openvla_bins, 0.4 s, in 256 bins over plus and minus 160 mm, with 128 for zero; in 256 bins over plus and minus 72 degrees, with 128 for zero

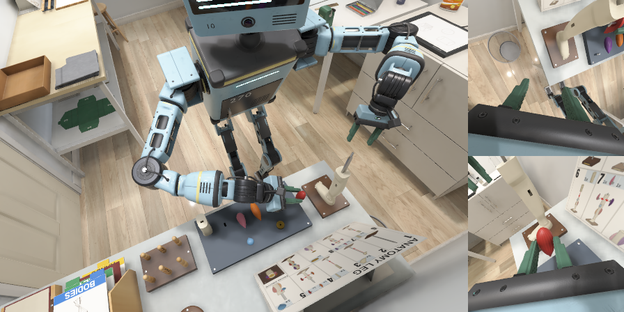R 220 138 849, 89 14 43, 6 91 -41, 28. L 445 -58 861, -13 72 68, -98 -19 2, 62. Base. Camera 907, -11 -56 -82

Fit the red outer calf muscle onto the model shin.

160 113 122 118 137 103 1 137 109 145 141 120 105 143 128 128 128
